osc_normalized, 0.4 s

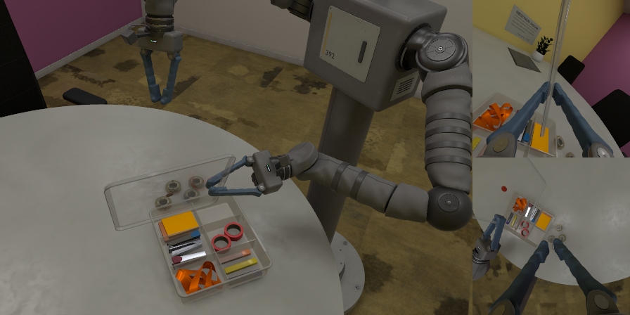R 625 -121 370, 15 19 -97, 47 -88 -9, 11. L 621 105 245, 97 -22 -3, -19 -88 43, 2. Camera 1000 661 916, -47 -59 -65, -81 59 5

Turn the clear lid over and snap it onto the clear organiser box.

[-0.066, 0.176, -0.113, -0.001, -0.047, -0.017, 0.82, -0.158, -0.022, -0.080, -0.437, 0.081, 0.013, 1.00]
